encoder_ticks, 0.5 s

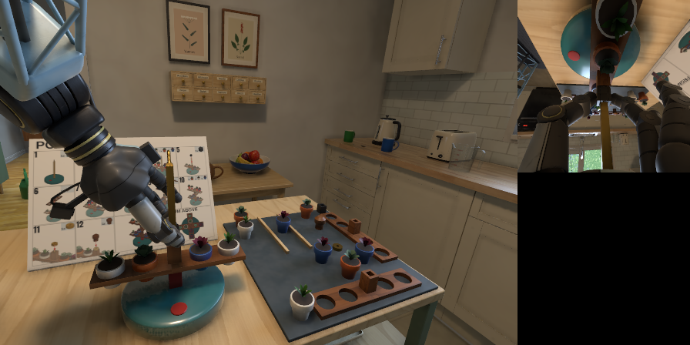R joints -58 60 -46 82 11 66 29, 707 254 156, -3 -54 -84, 98 -17 7, 19, tips 0 -23 176, 30 97 175, 0 19 178, -30 97 175. Torso joints 616. Camera 285 389 399, 75 -59 -29, -60 -80 5
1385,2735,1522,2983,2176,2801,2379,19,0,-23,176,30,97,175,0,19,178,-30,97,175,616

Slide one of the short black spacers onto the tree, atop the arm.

1386,2736,1524,2983,2177,2797,2379,4,0,-16,174,30,96,176,0,8,174,-30,98,175,616
